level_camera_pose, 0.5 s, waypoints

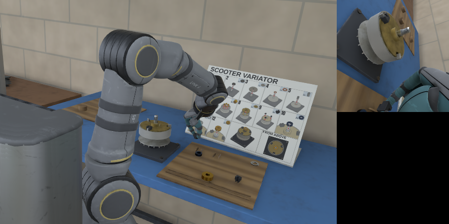R 124 361 857, 31 93 21, -57 1 82, 4, tips 13 28 104, 13 51 105, 6 37 53. Base. Camera 456, 3 32 95, 100 -9 0
R531590464531593521443501582004t500500500i500500500m500500500 B500500500

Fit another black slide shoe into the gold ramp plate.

R512583475537593506483500599000t501513496i502488496 B500499500
